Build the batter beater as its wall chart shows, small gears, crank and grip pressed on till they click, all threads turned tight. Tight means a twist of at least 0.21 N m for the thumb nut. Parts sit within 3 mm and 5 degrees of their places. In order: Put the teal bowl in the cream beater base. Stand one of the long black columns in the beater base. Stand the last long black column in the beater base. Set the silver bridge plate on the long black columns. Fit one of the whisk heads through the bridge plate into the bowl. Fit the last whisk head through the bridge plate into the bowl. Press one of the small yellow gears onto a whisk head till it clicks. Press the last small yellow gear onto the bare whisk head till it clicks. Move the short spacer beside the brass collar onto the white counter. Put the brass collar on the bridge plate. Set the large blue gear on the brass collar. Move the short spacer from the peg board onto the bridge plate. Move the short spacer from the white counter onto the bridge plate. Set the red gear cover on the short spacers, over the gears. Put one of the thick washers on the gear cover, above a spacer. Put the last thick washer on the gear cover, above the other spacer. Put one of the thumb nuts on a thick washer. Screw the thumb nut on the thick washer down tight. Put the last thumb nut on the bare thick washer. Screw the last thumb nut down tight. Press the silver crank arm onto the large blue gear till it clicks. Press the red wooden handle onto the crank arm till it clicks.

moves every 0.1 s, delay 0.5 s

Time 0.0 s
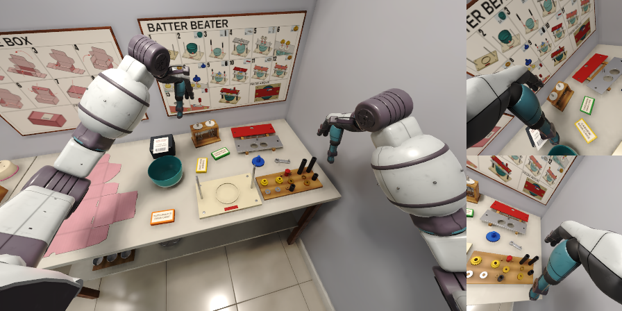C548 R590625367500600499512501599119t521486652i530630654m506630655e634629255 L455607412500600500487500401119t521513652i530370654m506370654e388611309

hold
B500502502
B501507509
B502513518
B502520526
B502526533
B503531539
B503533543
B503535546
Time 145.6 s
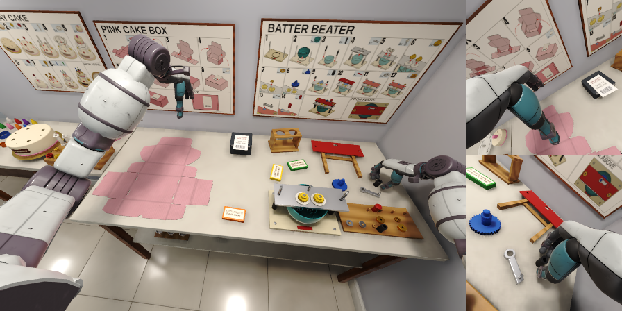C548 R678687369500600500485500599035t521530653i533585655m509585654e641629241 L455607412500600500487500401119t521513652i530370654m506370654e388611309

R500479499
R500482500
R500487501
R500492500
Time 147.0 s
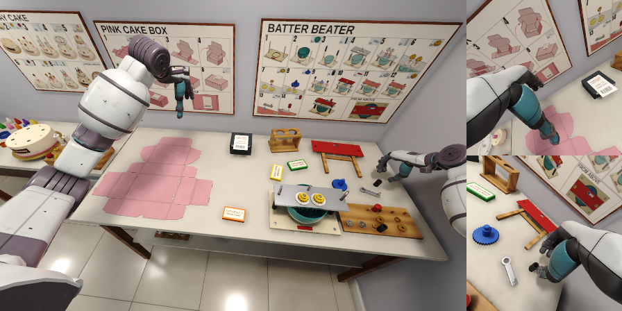C548 R678673369500600500485500599034t521531653i533585655m509585654e644625239 L455607412500600500487500401119t521513652i530370654m506370654e388611309

Rt501463499i492532499m499471452
Rt501469498i493530496m500482450
Rt500479497i492517496m501494468
Rm501499487
Rm501500496
hold
R500495500t500507502i500497501m500500499
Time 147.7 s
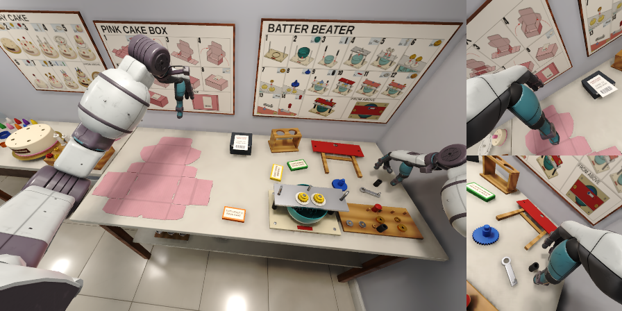C548 R678673369500600500485500599066t521500655i527617656m507556616e644625239 L455607412500600500487500401119t521513652i530370654m506370654e388611309

R500486500t500511502i500494501
R500472500t500513501i500491501
R500459500t500510500i500490500
R500449500i500490500
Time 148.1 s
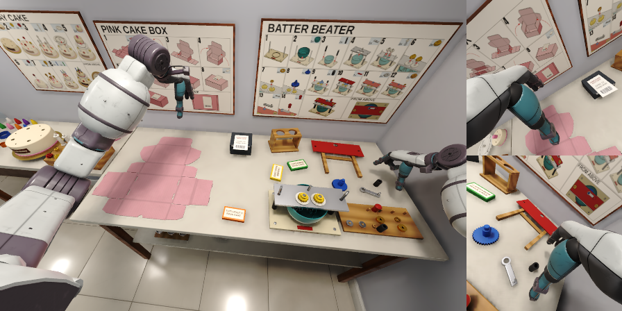C548 R678673369500600500485500599085t521486652i521628653m509554594e644625239 L455607412500600500487500401119t521513652i530370654m506370654e388611309

R500445500i500490500
R500444499t500487498i500490499
R500444499499501500500i500490493
R500450495500505500500i501490488
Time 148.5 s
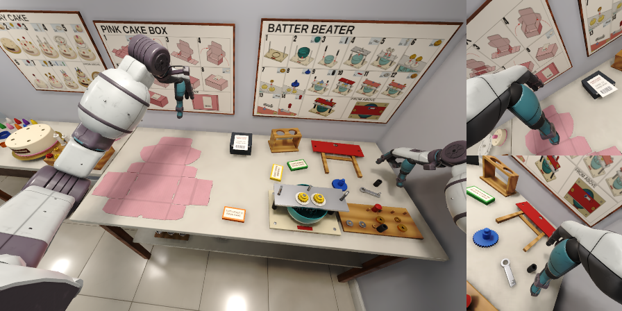C548 R678665368501600500485500599069t521497653i521619655m509554593e647622239 L455607412500600500487500401119t521513652i530370654m506370654e388611309

R499463489500511501500i502491484
R499481483500516501500i503491487
R499496481500518500500i502491493e500508478
R499509480500519500500t500502500i500501500
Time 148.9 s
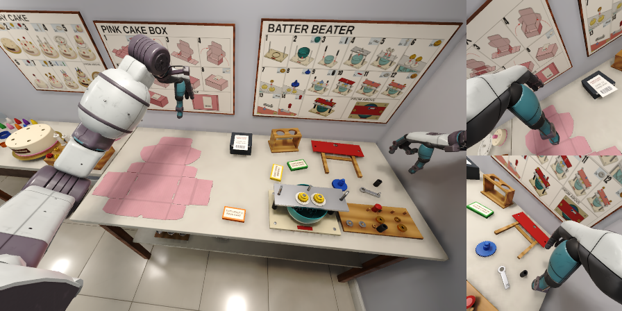C548 R678641368501600500485500599065t521495654i522605654m509554593e652614240 L455607412500600500487500401119t521513652i530370654m506370654e388611309

R499517481500519501500t500508501i500499499m500500498
R500521481500519500500t500501500i500498499m500501500
R499522481499518500500t500502500i500497499m500500501
R499522481499518500500t500504500i500496500m500500501
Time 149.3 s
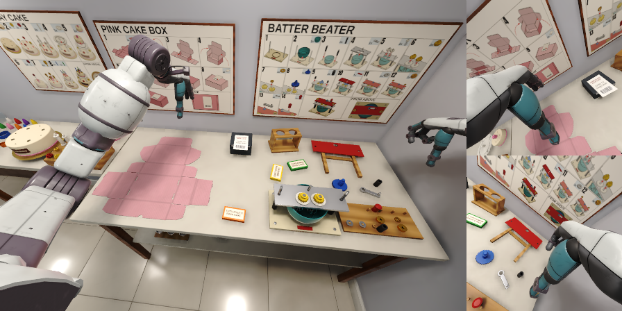C548 R678628363501600500503500600063t521490653i524591636m509554593e655613233 L455607412500600500487500401119t521513652i530370654m506370654e388611309

R499522481500519500500t500509500i500496500
R499522481500519499500t500510500
R499522481500519499500t500508500
R499522481499519499500t500507500
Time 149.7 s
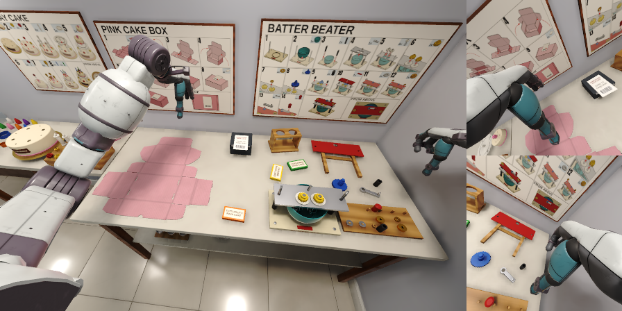C548 R677635355500600500531500595057t521494653i525589635m509555592e652620224 L455607412500600500487500401119t521513652i530370654m506370654e388611309

R499523481499519500500t500508499
R499522481499519500500t500505499
R499523481499519500500t500503499
R498523481499518499500t500504495
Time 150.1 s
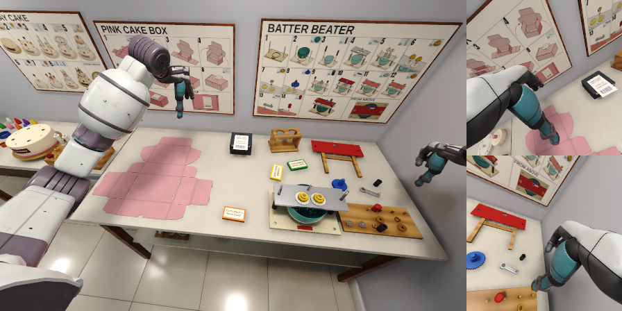C548 R677644347500600501556500583046t521503654i525585635m509554593e647627217 L455607412500600500487500401119t521513652i530370654m506370654e388611309

R499523481499518499500t502508487
R498524481499519500500t503510482
R499524482499519500500t502510486
R499528482499518500500t500510492
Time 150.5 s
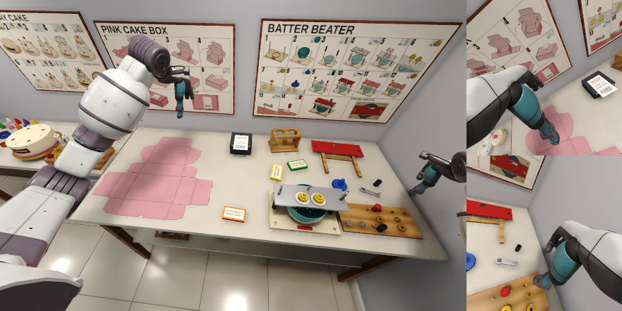C548 R677653339500600501577500564037t521512653i525584635m509554593e640635212 L455607412500600500487500401119t521513652i530370654m506370654e388611309

R499533482499517499500t499500502i500498500
R498535485499515499500t500500503i501495499m500500497e483513496
R499534490499510500500t500498499i500501500m500500499
R500530495499506500500t501503497m500500501
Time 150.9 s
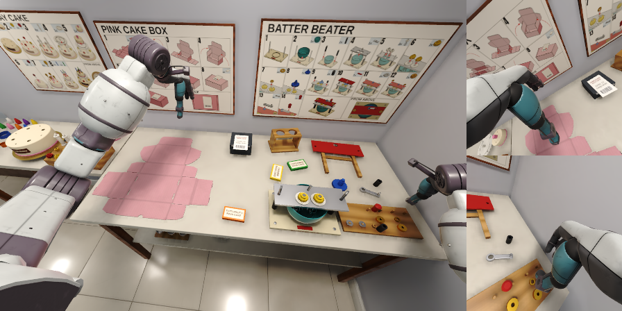C548 R676663331500600501591500541027t524522638i525584635m509554593e632642210 L455607412500600500487500401119t521513652i530370654m506370654e388611309

R500525498t500504497i499503500
R499518499t500505499i500501500m500500501
R499511500
R500506500
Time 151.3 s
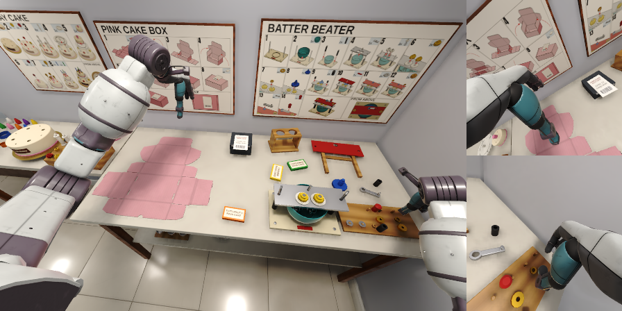C548 R676676324500600501598500518022t524526637i526581635m509554592e624648208 L455607412500600500487500401119t521513652i530370654m506370654e388611309

hold
hold
hold
hold
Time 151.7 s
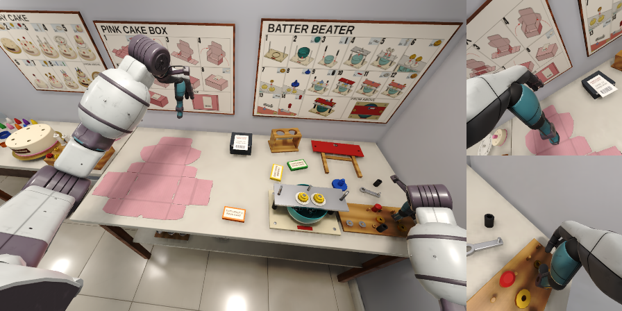C548 R676685323500600500599500515019t524530633i525585635m509554593e621650207 L455607412500600500487500401119t521513652i530370654m506370654e388611309

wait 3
R499505500500501500500
R499510501
R498512501
R499511501
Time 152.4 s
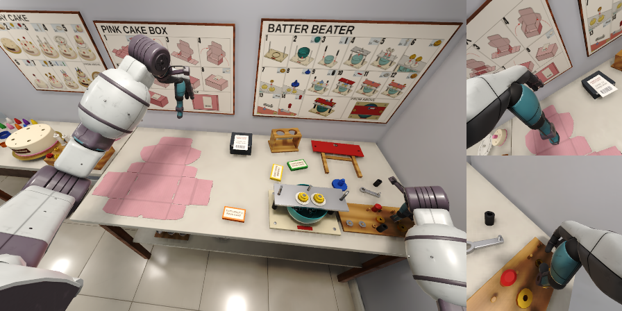C548 R676686323500600500599500515018t524531633i526585635m509554593e621650207 L455607412500600500487500401119t521513652i530370654m506370654e388611309

R499509500
R500506500
hold
R500501500
hold
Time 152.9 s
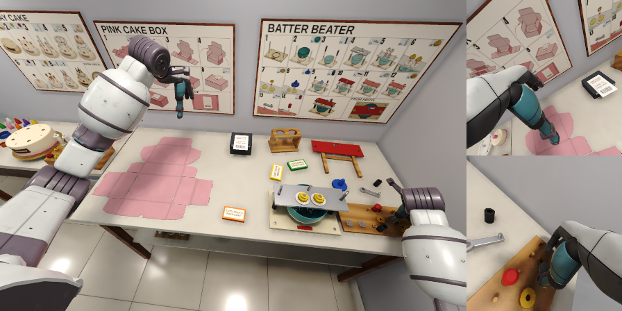C548 R675690323500600500599500514018t524531633i526585635m509554593e620651208 L455607412500600500487500401119t521513652i530370654m506370654e388611309

hold
hold
Rt500502500i500497500
Rt500503500i500496500
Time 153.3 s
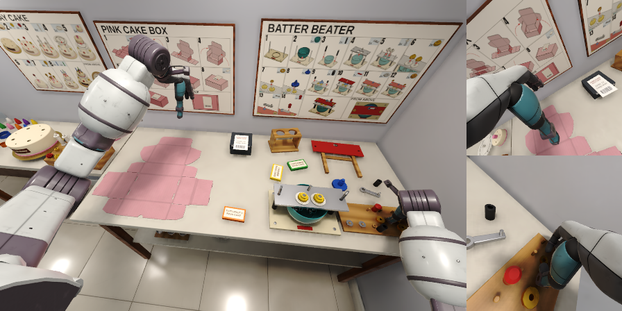C548 R675692323500600500599500514018t524531633i526585635m509554593e619651208 L455607412500600500487500401119t521513652i530370654m506370654e388611309

Rt500503500i500496500
Rt500503500i501496500
Rt500503500i501496500
Rt500503500i501496501
Rt500503500i500496501
Rt500503500i500495500
Rt500503500i500495500
